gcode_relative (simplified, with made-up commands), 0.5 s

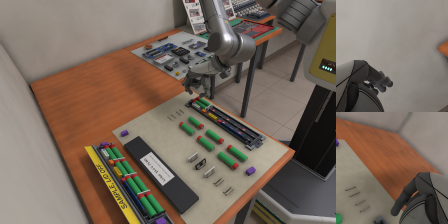R 503 -318 64, 5 -8 -100, 39 -91 10, 13, tips 16 30 123, 18 71 124, 7 47 80, -11 43 71. L 624 299 306, 0 0 -100, -100 0 0, 104, tips 9 10 133, 25 -112 135, 6 -113 135, -11 -113 131. Base. Camera 930 140 530, -41 -64 -65, -79 61 -10

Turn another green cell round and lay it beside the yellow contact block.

T1 G91 G1 X42.1 Y40.4 Z-3.3 A0.8 B1.2 C44.6 S13.5
